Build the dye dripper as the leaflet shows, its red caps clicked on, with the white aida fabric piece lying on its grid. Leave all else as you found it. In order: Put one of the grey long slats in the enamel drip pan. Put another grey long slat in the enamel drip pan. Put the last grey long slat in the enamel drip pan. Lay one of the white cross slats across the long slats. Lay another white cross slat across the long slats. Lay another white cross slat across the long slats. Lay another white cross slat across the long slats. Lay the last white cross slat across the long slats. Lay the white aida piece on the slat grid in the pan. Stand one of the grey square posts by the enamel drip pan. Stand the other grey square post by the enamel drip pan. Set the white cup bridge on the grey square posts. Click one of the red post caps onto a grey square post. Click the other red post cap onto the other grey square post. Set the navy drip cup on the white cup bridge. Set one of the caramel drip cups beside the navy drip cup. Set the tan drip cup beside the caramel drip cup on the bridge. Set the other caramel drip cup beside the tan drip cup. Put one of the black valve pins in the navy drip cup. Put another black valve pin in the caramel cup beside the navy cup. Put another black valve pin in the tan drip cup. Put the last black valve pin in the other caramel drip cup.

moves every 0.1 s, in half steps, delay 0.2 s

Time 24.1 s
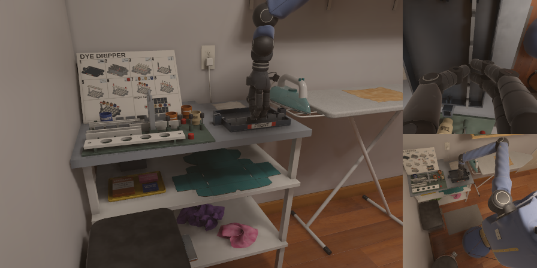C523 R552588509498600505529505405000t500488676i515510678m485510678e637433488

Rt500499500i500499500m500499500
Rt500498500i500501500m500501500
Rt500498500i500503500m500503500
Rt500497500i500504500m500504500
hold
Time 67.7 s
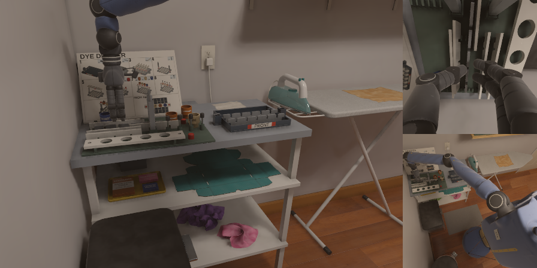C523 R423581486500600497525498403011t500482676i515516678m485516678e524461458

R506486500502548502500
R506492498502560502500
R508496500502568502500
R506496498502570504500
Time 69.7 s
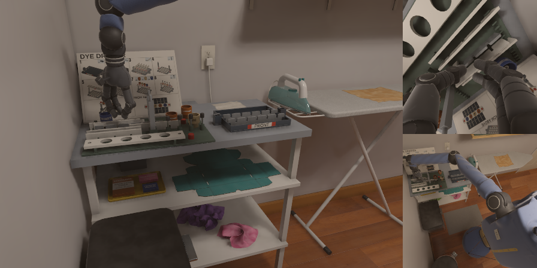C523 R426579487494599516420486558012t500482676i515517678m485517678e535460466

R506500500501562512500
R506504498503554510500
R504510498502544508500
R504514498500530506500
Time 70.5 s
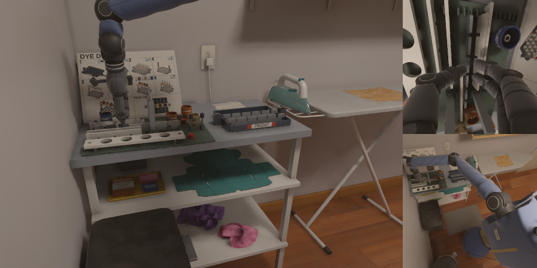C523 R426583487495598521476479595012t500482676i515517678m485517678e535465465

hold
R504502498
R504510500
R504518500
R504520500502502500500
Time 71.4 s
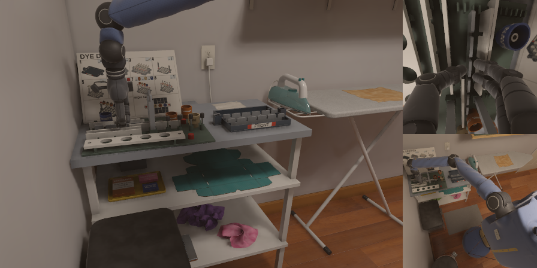C523 R426588487496598521477478595012t500482676i515517678m485517678e534468463

hold
hold
Rt500504500i500495500m500496500
Ri500494500m500495500
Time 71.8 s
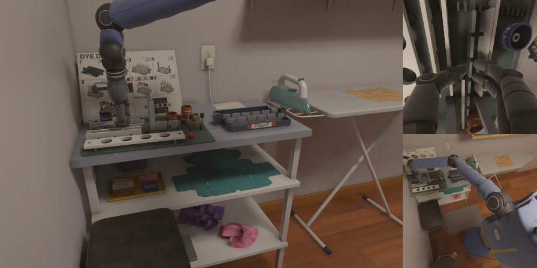C523 R426589487496598522477478595012t500482676i515517678m485517678e534468463

Rt500505500m500495500
Rt500505500i500494500m500495500
Rt500499500i500499500m500495500
Rt500505498i500495498m500496498
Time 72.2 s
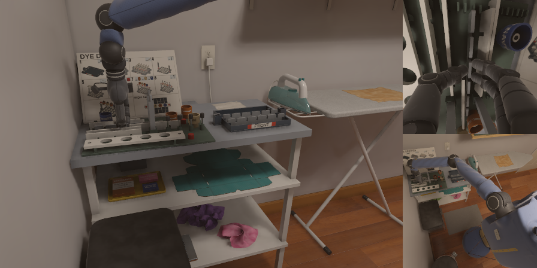C523 R426589487496598522477478595004t500486677i515512679m485513678e534468463

Rt500511494i500490495m500492495
Rt500518492i500487494m500489494
hold
Rt500516493
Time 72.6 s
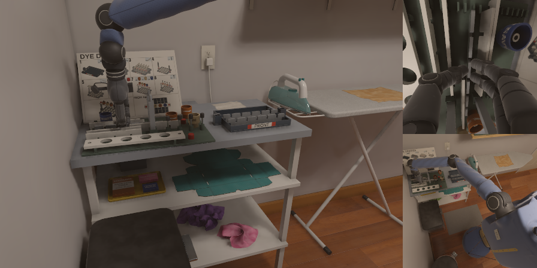C523 R426589487496598522477478595001t500486677i515510678m485511678e534468463

hold
hold
R504484500
R504470500
R504452500500498500500
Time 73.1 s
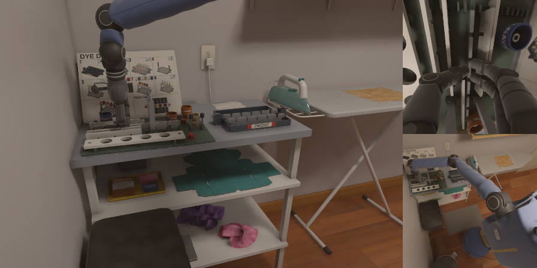C523 R426589487496598522477478595000t500487676i515510678m485511677e534468463

R508438498500496500500
R510418501500494500500
R514404503500494500500
R516394505500492500500
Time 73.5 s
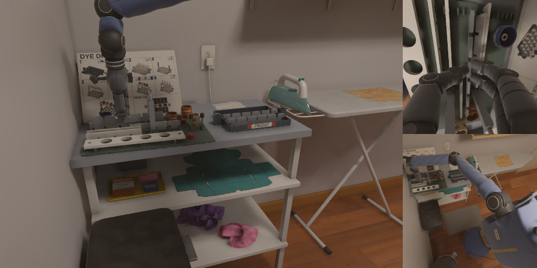C523 R427578487495597522475478594000t500487676i515510678m485511677e536463466

R516388505498490500500
R527390508498484500500
R537402514500476500500
R549430521500464500500
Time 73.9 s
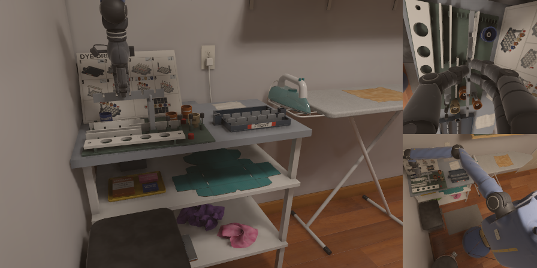C523 R430556488492597521469478592000t500487676i515510678m485511677e542449472

R562464526500454500500e556398525
R570486528500450500500
R574492528500450500500
R576496530500450500500
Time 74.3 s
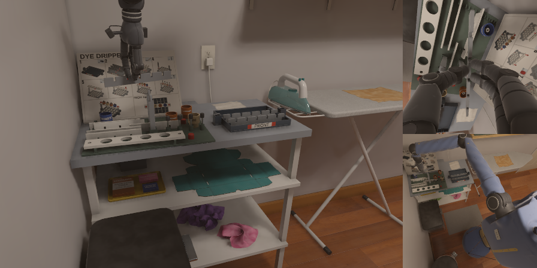C523 R441544493487597520444476579000t500487676i515510678m485511677e553425479

R574496530500448500500
R574498530500448500500
R574498530500448500500
R574504530500448500500
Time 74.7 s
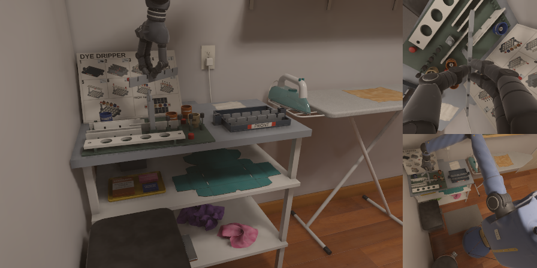C523 R456545499481597515418476552000t500487676i515510678m485511677e565404480

R572510530500450500500
R572516530500448500500
R574520530502448500500
R572522530502450500500
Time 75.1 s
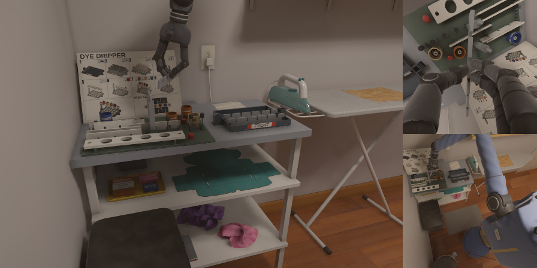C523 R471547505477597507405476518000t500487676i515510678m485511677e574391479

R572524530502450498500
R572524530502450498500
R572524528502450498500
R572524528502448498500
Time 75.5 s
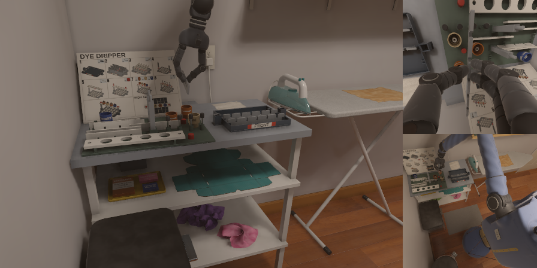C523 R486553511476597500405477480000t500487676i515510678m485511677e576386478

R570522528502450500500
R570522528502450498500
R570524528504450498500
R570526526504450498500
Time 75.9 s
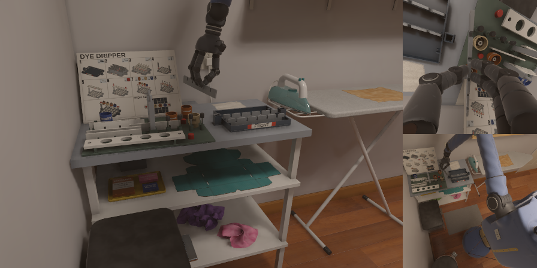C523 R501559518479597493419478445000t500487676i515510678m485511677e575385477

R570524526504450498500
R570522528504450498500
R570522528504450498500
R568524526504450496500
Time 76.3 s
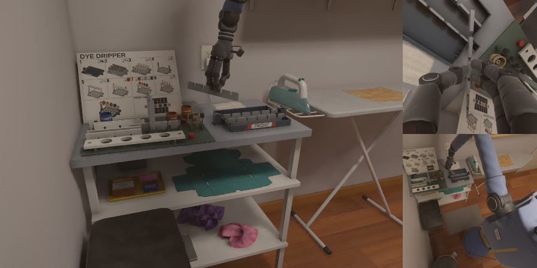C523 R516565524484598488446481418000t500487676i515510678m485511677e572387477

R570524526504450496500
R570524528504450496500
R568524526504450496500
R566524524504452496500
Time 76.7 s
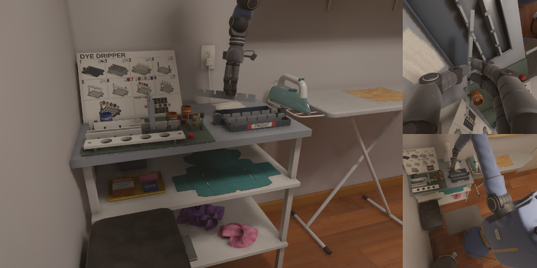C523 R531570530492599486480485403000t500487676i515510678m485511677e566391477

R564524524504456498500
R555524519504462498500
R545522515504468498500
R531518510502478498500
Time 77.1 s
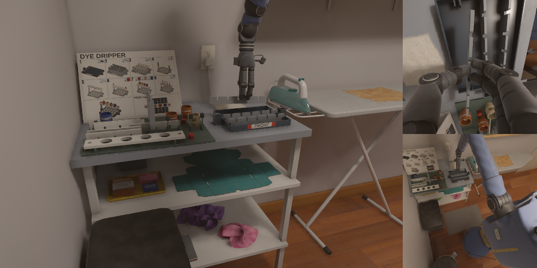C523 R545577535499599486514487402000t500487676i515510678m485511677e562397477

R520516505502486498500
R510506503
R504500500500498500500
hold
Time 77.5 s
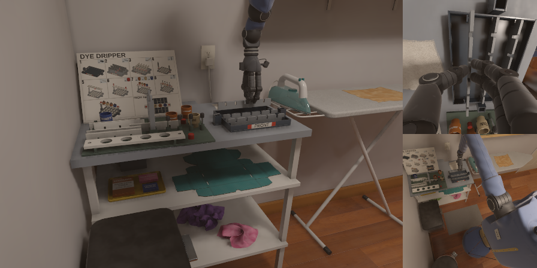C523 R551581538502599488529488405000t500487676i515510678m485511677e559403477

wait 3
R500496498m500490497
R498498498
hold
hold
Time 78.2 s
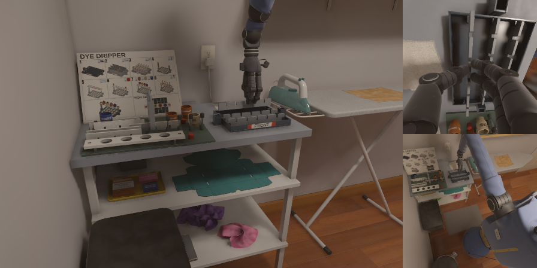C523 R551581538502599488529487405001t500487676i515510678m485511677e559403478

hold
R502498498
R504502496502502502500
R504504496502504504500
R504506496
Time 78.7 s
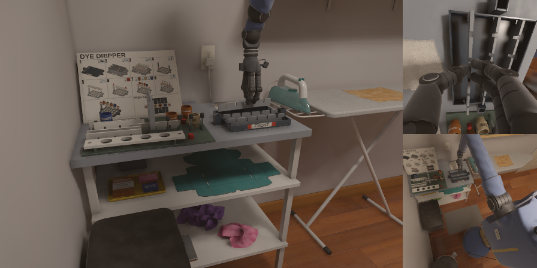C523 R551582538502599488529487405001t500487676i515510678m485511678e559403478

R504506498500502502500
R504508498
R502506498
R502506498
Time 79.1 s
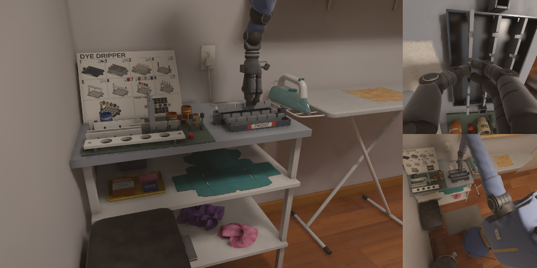C523 R551584537500599488527489404001t500487676i515510678m485511678e560405478

R500506498
R502508498
R502506498
R502506498
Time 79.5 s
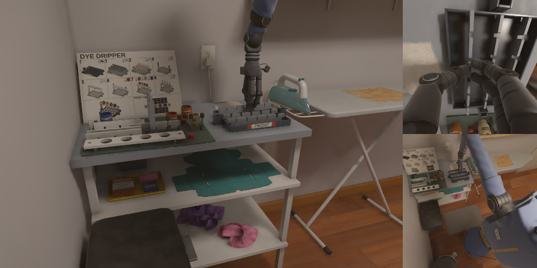C523 R551586537500599488527489404001t500487676i515510678m485511678e560407478

R500508498
R502508496i500489495m500489495
R502504498
R502500498
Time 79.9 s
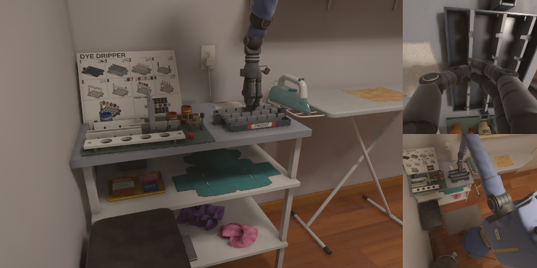C523 R551588538500599488527489404001t500487676i515510678m485511678e559409479

hold
hold
hold
Rt500509496i500494497m500494497
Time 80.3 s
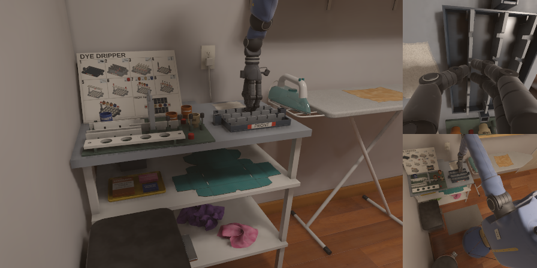C523 R551589537500599488527489404000t500487676i515510678m485511678e559410479

Rt500501500i500499500m500499500
Rt500499500i500501500m500501500
Rt500497500i500502500m500502500
Rt500497500i500504500m500504500
Rt500493500i500508500m500508500
Rt500485500i500516500m500515500
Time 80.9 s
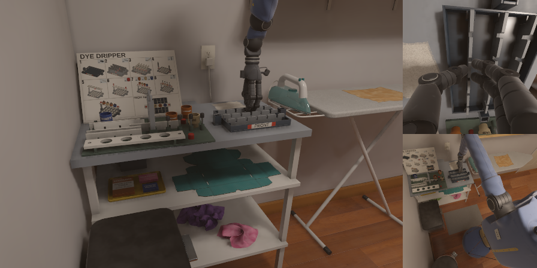C523 R551589537500599488527489404004t500485677i515512678m485513678e559409479

Rt500478500i500522500m500521500
Rt500480500i500521500m500521500
hold
Rt500493500
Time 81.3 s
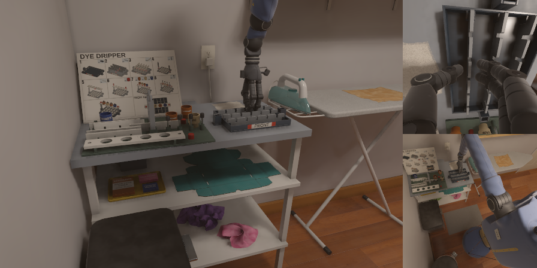C523 R551589537500599488527489404032t500471677i515526678m485526678e559409479

Rt500493501i500503500
Rt500493501
Rt500492501
Rt500491501
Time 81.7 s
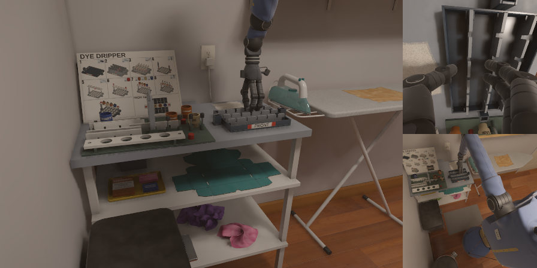C523 R551589537500599488527489404055t500462676i515540678m485540678e559409479

Rt500490501
Rt500490501
R500498502t500489501i500501500
R500490502t500489501
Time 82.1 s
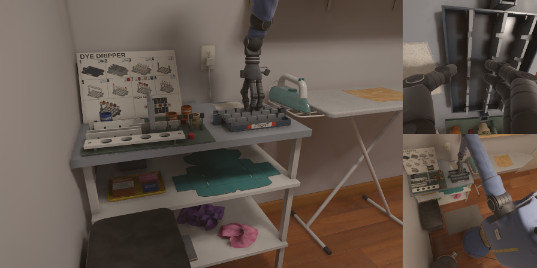C523 R551589537500599488527489404056t500462676i515540678m485540678e559409479

R498474500t500489501
R492458492502504500500t500489501
R483446477502510500500t500499500
R472436462502514500500t500506500
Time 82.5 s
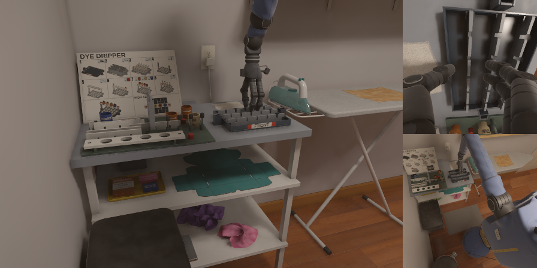C523 R551587537500599489527489404063t500454677i515540678m485540678e560407479

R455436447504520498500
R446440439504524498500t500505500
R442444435504524498500
R440448435504524498500e495456480
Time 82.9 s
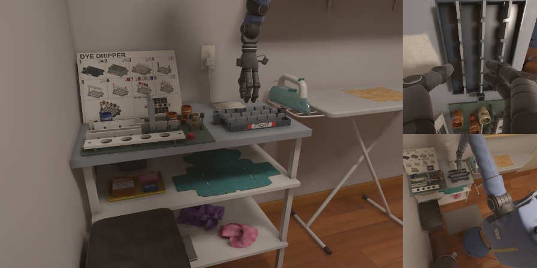C523 R544575530499600491517491402062t500455677i515540678m485540678e560392475

R440450433504526498500e493460480
R442450433504526498500
R442448433504526500500
R442450433504526500500
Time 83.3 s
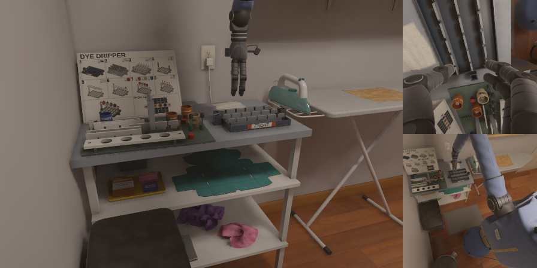C523 R532564516499600495498495400060t500457677i515540678m485541678e560378469

R442452433504526500500
R446460437504524500500
R453472447504520500500
R468486462502514500500
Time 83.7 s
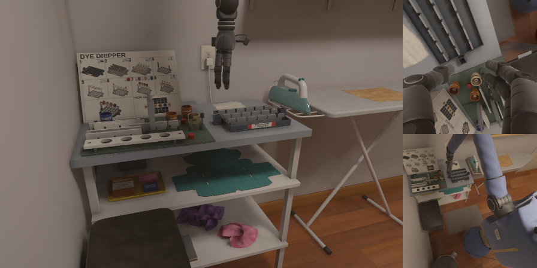C523 R518553502499600499478499402060t500457677i515541678m485541678e562368465

R487494481
hold
hold
hold
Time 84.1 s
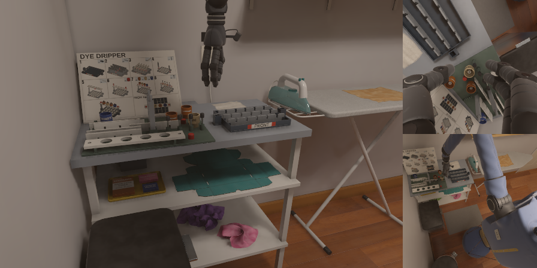C523 R511550494499600502468501405060t500457677i515541678m485541678e562366464

hold
R504496498
hold
R504496500
hold
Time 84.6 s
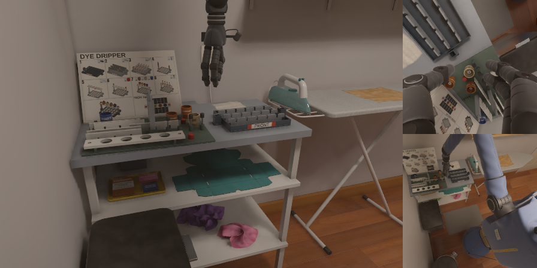C523 R511550494499600501468501405060t500457677i515541678m485541678e562366463

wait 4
R502498500500502500500
hold
R502500500500504500500
Re505520512
R502500500502504502500
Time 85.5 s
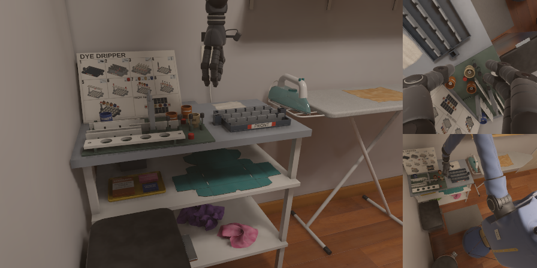C523 R511550494499600501467501406060t500457677i515541678m485541678e562366464

R500500500502506502500e509522516
R500500498500506502500e511524519
R500502498500506502500e509526520
R498502500500508500500e509526518
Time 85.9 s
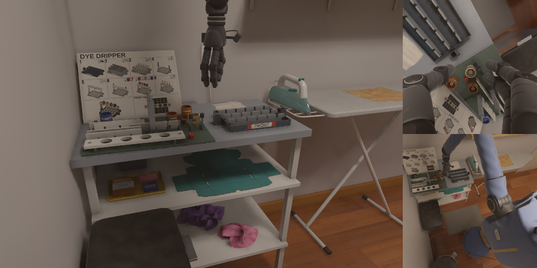C523 R511551495499600502464501407060t500457677i515541678m485541678e564368465

R496504500500508500500e511530519
R496504498500508502500e513530519
R498504498500510502500e511530519
R498504496500510500500e513532521
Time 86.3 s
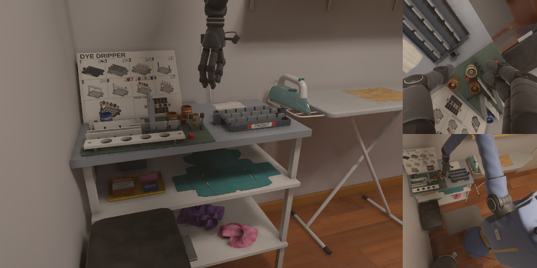C523 R509552495498600502459501409060t500457677i515541678m485541678e568371468

R496504496500510500500e515536523
R494506496502510502500e513536521
R494508494500510502500e511538521
R494508492500512500500e511540521
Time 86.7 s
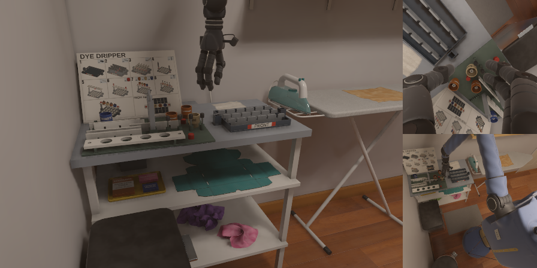C523 R508553495498600502452500412060t500457677i515541678m485541678e572375472

R492506492500512500500e511540519
R489506491500510500500e511542519
R489506489500510500500e509542520
R487506489500512500500e509544520
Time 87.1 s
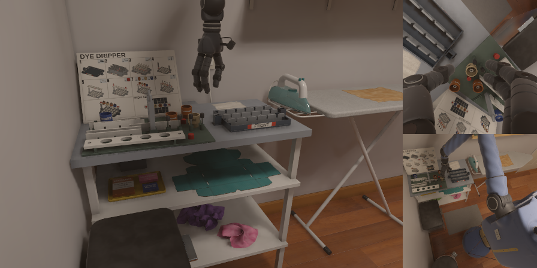C523 R506556494497600502445500417060t500457677i515541678m485541678e576381476

R487506489500512502500e507544518
R485506485500510500500e507546518
R485504483500510500500e503546516
R483504483498512500500e501546514
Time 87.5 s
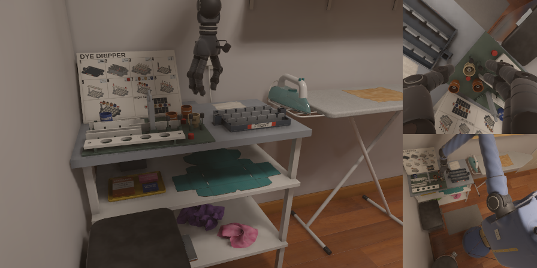C523 R503558492497600502438500421060t500457677i515541678m485541678e580388479

R483504483498512500500e501546514
R481504481500510500500e497546512
R481500481500510500500e495544510
R481500479500510500500e495544510
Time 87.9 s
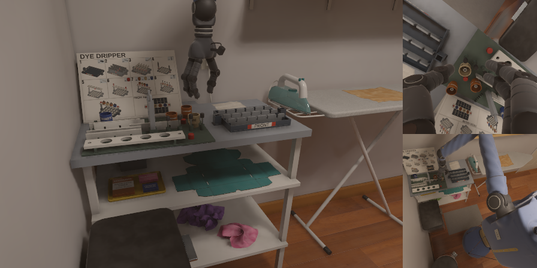C523 R499559488497600501432499427060t500457677i515541678m485541678e582396482

R479498479500508500500e490544509
R479498479500508498500e486544507
R479496479500508498500e488546507
R477494479500508500500e486542505
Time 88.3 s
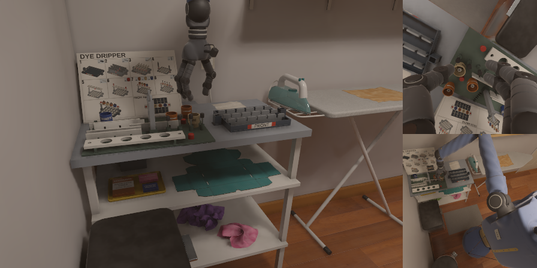C523 R494560484497600501427499432060t500457677i515541678m485541678e582404484

R479492479500508500500e490538505
R479492479498508500500e486536503
R479492477498506500500e482534501
R479490479500506498500e482532501
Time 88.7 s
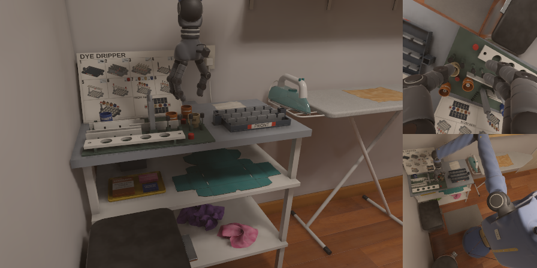C523 R489559480498600501423499437060t500457677i515541678m485541678e582411486

R479488479500506500500e484534501
R479488481500506500500e482528499
R481488481502506500500e478526497
R483486483502504500500e484524499
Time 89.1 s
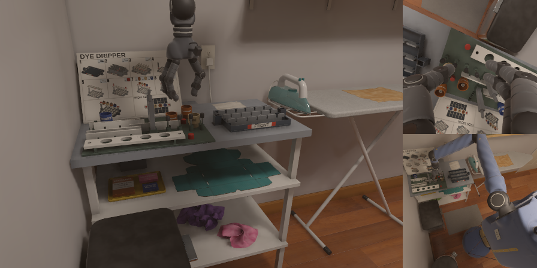C523 R483558476498600500420499440060t500457677i515541678m485541678e580417486

R483486483500504500500e484524499
R483486485500504500500e482520497
R485486485500504500500e478520495
R487486485500504498500e482518497
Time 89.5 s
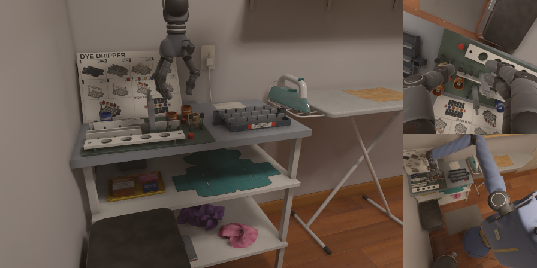C523 R479555472499600500418499443060t500457677i515541678m485541678e578422486

R487486487500504500500e484516497
R491488488e486514497
R491488488500502500500e484516497
R491488490
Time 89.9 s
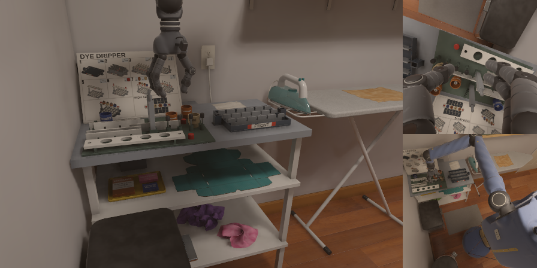C523 R475553470499600501416499446060t500457677i515541678m485541678e576425486

R491488490500502500500
R496492492502502500500
R498492494
R500492496
